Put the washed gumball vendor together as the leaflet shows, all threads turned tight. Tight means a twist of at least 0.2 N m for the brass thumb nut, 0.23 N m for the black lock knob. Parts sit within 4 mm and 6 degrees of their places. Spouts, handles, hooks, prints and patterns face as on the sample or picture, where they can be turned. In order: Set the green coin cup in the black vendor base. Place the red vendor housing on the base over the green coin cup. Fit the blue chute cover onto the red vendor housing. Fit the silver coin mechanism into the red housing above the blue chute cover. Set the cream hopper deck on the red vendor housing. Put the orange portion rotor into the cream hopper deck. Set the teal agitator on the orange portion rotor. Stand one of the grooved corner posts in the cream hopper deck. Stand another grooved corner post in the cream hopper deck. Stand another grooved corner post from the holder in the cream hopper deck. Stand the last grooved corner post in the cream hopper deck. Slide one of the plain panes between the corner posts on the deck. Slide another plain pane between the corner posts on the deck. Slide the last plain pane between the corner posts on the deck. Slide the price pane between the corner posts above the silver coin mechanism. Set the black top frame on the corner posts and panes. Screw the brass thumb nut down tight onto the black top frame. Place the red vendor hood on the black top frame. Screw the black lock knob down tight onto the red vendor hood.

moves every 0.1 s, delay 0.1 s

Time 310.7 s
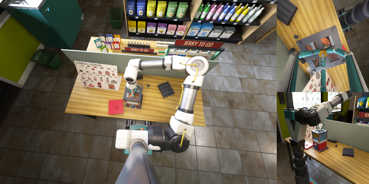C569 R489713337500600500412500452025t500482698i518509699m486511699e573612329

Rt500498500i501501500m498501500
R499499499t500498500i502501500m498501500
Rt500497500i502502500m497501500
Rm497501500
Rt500498500i501501500m497500500
Rt500498500i501501500
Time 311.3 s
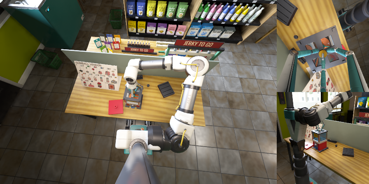C569 R489713337500600500412500453035t500477699i521512699m480513699e573612329

Rm498500500
Rt500499500
R498499499500496500500t500499500m499500500
R498499499500477500500t500499501
R499499499500456500500
R499500499500441500500
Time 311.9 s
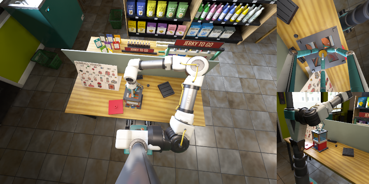C569 R489713337500600500416500445038t500474699i522512699m478513699e573613329

R499499499500436500500
R499499499500434500500
R499499499500434500500e505514504
R499499499501434500500
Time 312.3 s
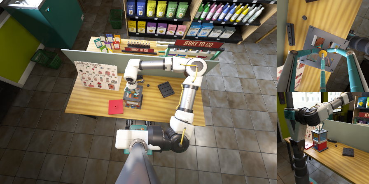C569 R489713337500600500477499403038t500474700i522512699m478513699e575620331

R499499498501434500500
R499499498501434500500
R499500499500435499500
R499500499500435499500
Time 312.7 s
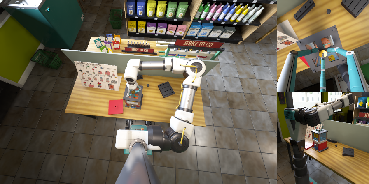C569 R489712336500600500556500417038t500474700i522512699m478513699e576624333

R498499499500434500500e502513503
R499499499500434500500
R499499499500438500500
R499500499500457500500
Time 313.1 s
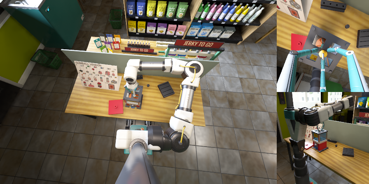C569 R489713336500600500597500474038t500474700i522512699m478513699e577629334

hold
R499499499500494500500
hold
hold
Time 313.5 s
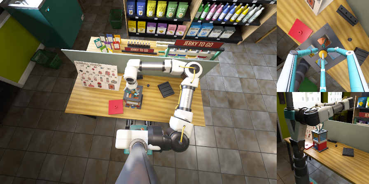C569 R489713337500600500598500522038t500474700i522512699m478513699e577632335

Rt500503500i498499500m502499500
Rt500505500i496498500m504497500
Rt500505500
Rt500505500i496498500m503497500
Rt500505500i496498500m504498500
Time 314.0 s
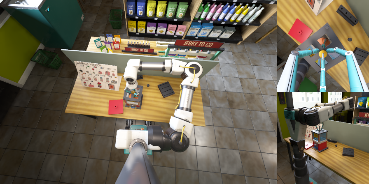C569 R489713337500600500598500522030t500479700i518511699m482511699e577632335

Rt500501499m504498500
Rt500505498i496497498m505497498
Rt500512496i487492495m513492495
Rt500519494i479488491m521488491
Rt500519494i477487491m523487491
R499499499500501500500
R499499499500508500500
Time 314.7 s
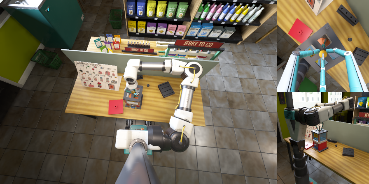C569 R489713337500600500598500522024t500482699i516509699m484509699e577632335

R499499499500517500500
R499499500500522500500
R499499500500524500500e500494498
R499499500500525500500t500518494i475490491m519485492
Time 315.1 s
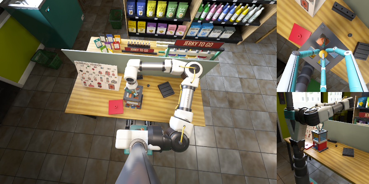C569 R489713337500600500600500502024t500482699i517507699m486511699e577631335

R499499499501525500500i475492491m518483491
R499499499501525499500i473494490m517481491
R500499500500525499500i472496490m516479491
R500499500500525500500i471497490m515478491
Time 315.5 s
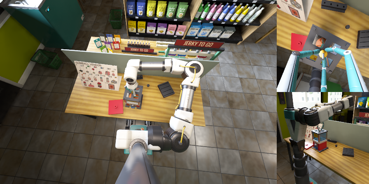C569 R489713336500600500597500476023t500483699i518504699m488513698e577629334

R500498499500523500500i472499491
R499498499500516500500i472499491m515477491
Ri471500491m515476491
R499499499500503500500
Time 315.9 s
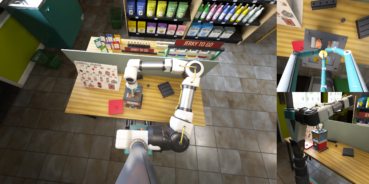C569 R489713337500600500586500450023t500483699i518505698m487513699e577628333

Ri470501491m514475491
Ri470502491m513474491
R499498499500502500500
R499498499500508500500t501517494i469503490m513473490
R499499498500514500500
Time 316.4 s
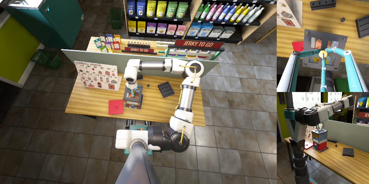C569 R489713337500600500586500449023t500483699i517505698m486512699e577628333

R499499498500518500500
R499498497500520500500
R499498498500521499500e500493498
R499499498500520500500
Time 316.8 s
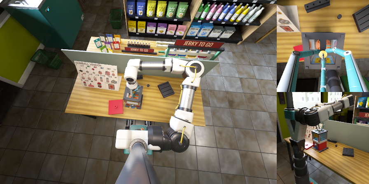C569 R489713337500600500575500434023t500483698i516507698m484511699e577627333

R498499497500514500500
Rt501516495i473500491m517475490
hold
R497498498
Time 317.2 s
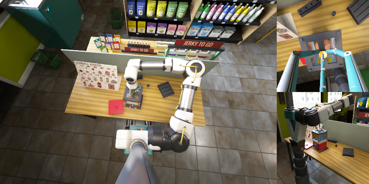C569 R489713337500600500562500422023t500483698i514509698m482510699e576625332

hold
hold
hold
hold
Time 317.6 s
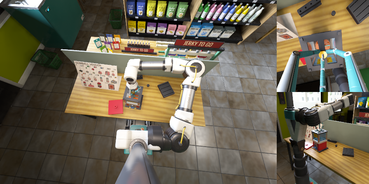C569 R489713336500600500562500421023t500484698i514510698m482510699e576625333

Ri475497491m519476489
hold
hold
R497499499501502500500
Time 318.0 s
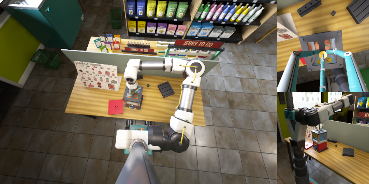C569 R489713336500600500562500421023t500484698i513511698m481510699e576625333

R497499499501508500500t500517494i472494489m526474486
R497498499500515500500i472493489m527474486
R497498500500520500500i471493489m526474486
R497498500500522500500m525475487
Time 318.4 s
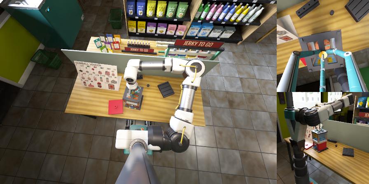C569 R489713336500600500556500417023t500484698i513510698m482510699e575625333

R497498500501522500500
R497498500501522500500
R497499500501522500500
R497499500500522500500
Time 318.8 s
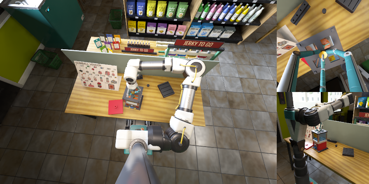C569 R489713336500600500532500405023t500484698i514510698m482511699e575623332

R497498500500522500500
R498498500500521500500e501492497
R498498500501515500500i470497489
hold
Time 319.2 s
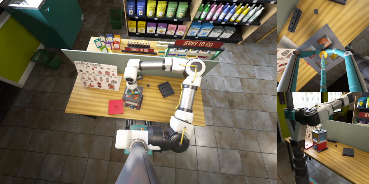C569 R489713336500600499507499400023t500484698i515508699m483512699e575622332

Ri469499489m522471487
R498499500500502500500
Rt500516495i468501489m522470486
hold
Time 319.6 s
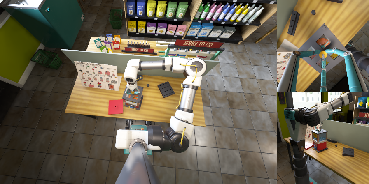C569 R489713336500600500501500400023t500485698i515508698m484513699e575621332

hold
Ri469501489m521469486
Rt500508498i486497496m513487495
Rt500500499i500500501m501500500
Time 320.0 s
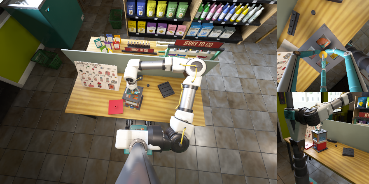C569 R489713336500600500501500400023t500485698i515508698m484513699e575621332

Rt500499500i501501500m499500500
Rt500498500m498499500
Rt500498500i501502499m497499500
Rt500497500
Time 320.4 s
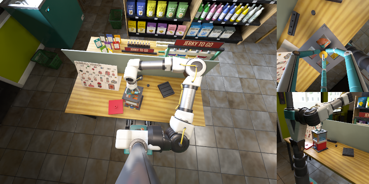C569 R489713337500600500500500400027t500483698i518508699m483516699e575620332

Rt500494501i504504500m495500500
Rt500494501m496500500
Rm498499500
Ri501501501m500498500
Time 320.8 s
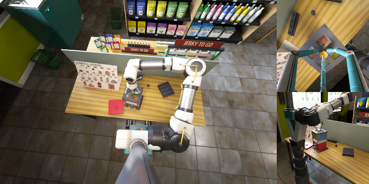C569 R489713337500600500500500400035t500478699i520511699m479515699e575620332

Rt500499500
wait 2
R499489499t500494500i505503500m495502500
R499478499t500493500i506504500m494503500
R498464499
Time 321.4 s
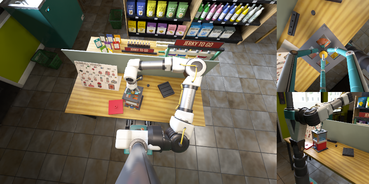C569 R489713336500600500500500400038t500475699i522512700m478513699e575620331

R496457498500498500500
R487462494500493500500
R478475491500487500500
R470489489500482499500
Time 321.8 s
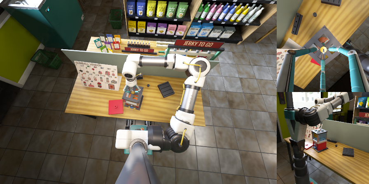C569 R487699336500600500503500400052t500468699i528516700m472516700e575615329

R466498488500479500500
R465505487500478500500
R466510487500478500500
R466513487500479500500
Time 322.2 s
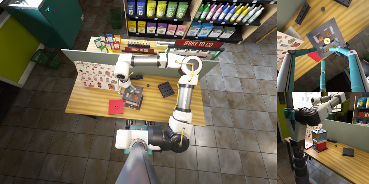C569 R476697332500600500527500404052t500468699i528516700m472516700e564615332

R466514487500479500500
R466515487500479500500
R466516487500478501500
R466519487501478501500
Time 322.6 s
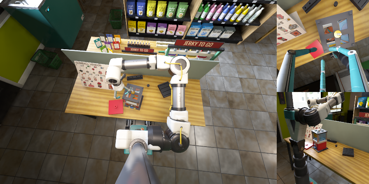C569 R466701329501600500549499413052t500468699i528516700m472516700e552619335

R466523487501479501500
R469534488500481500500
R473546489500483500500
R478555491500486500500e473531504
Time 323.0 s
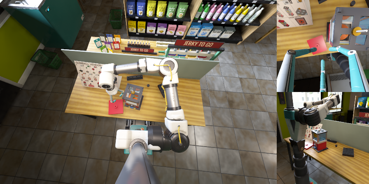C569 R453711324500600500572500431052t500468699i528516700m472516700e540625336

R481558492500488501500e476532503
R484559494501490501500
R486559494501491501500
R487556495500492500500
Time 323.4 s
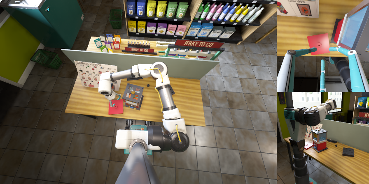C569 R446731321500600500583499444052t500468699i528516700m472516700e530636337

R488552495500493500500
R490545496500494500500
R492539496501495501500
R494532497501496501500
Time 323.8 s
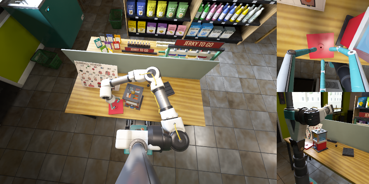C569 R442751320501600499588499452052t500468699i528516700m472516700e524648337

R495527497
R496521498500498500500
R497516498
R498510499500499500500
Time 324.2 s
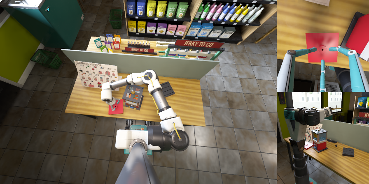C569 R440761319500600500589500455052t500468699i528516700m472516700e520655336

hold
hold
hold
hold
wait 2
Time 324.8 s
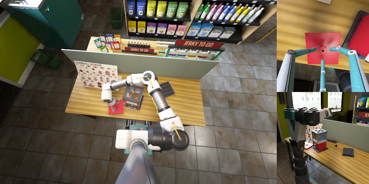C569 R440764319500600500590500456052t500468699i528516700m472516700e520657336

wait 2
R501506499
R501512499
R500517498
R500518499
R499517499
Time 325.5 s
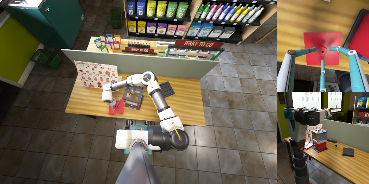C569 R440767319500600500590500456052t500468699i528516700m472516700e519659336

R500514499e501515499
R500509499e502515499
Re505514500
hold
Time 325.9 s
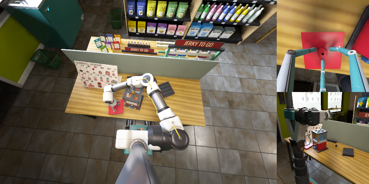C569 R440773319500600500590500456052t500468699i528516700m472516700e519664335

hold
hold
Rt500502500i498499500m502499500
Rt500504500i496498500m504498500
Rt500504500
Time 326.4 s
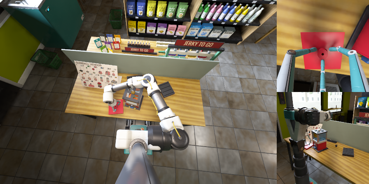C569 R440774319500600500590500456052t500468699i528516699m472516699e520666336

Rt500504500i496498500m504498500
Rt500504500i496498500m504498500
Rt500504500i496498500m504498500
Rt500504500i496498500m504498500
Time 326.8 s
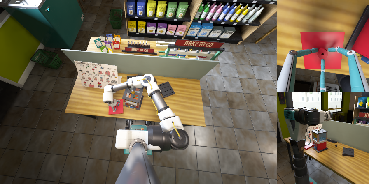C569 R440774319500600500590500456044t500473699i525514699m475514699e520666336

Rt500504500i496498500m504498500
Rt500499500i496498500m504498500
Ri496498500m499500500
Ri496497500m499500500
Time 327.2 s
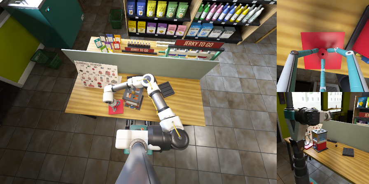C569 R440774319500600500590500456036t500476699i520512699m479512699e520666336

Rt500508499i492495498m508495498
Rt500515496i484490494m518490494
Rt500521493i477487490m526486490
R500499499m524486491
R500490499m523485491
R500478499t500518495i478486491
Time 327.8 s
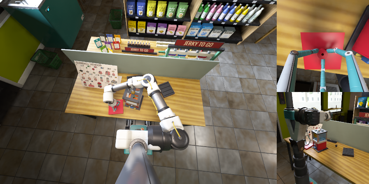C569 R440774319500600500590500456031t500478698i517511699m480512699e520666336

R500460500500499500500i478485491
R501447500500498500500
R502437501500498500500
R503434500500498500500
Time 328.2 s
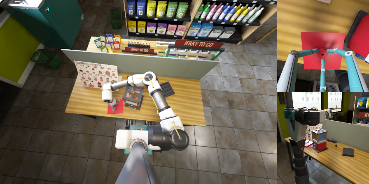C569 R440762319500600500590500457031t500478699i517511699m480512699e522659337

R504434500500497500500
R504434500500497500500
R504434501500497500500
R505433500500496499500
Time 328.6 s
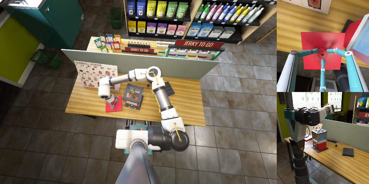C569 R442739320500600500592500460031t500478699i517511699m480512699e527645338

R505434501500496499500
R506435500500495499500
R509438502500494500500
R513444503500491500500
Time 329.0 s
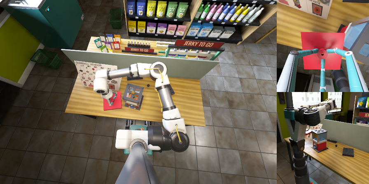C569 R444715320500600500593500464031t500478699i517511699m480512699e530633337

R520458506500486500500
R526471508500481499500
R530480510499479499500
R531483510499478499500
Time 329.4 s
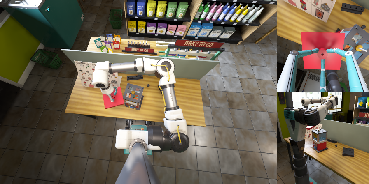C569 R450699323500600500598500480031t500478699i517511699m480512699e538626336

R531484510500478500500
R531484510500477500500
R531485510500477500500i479485491
R531487510500478499500
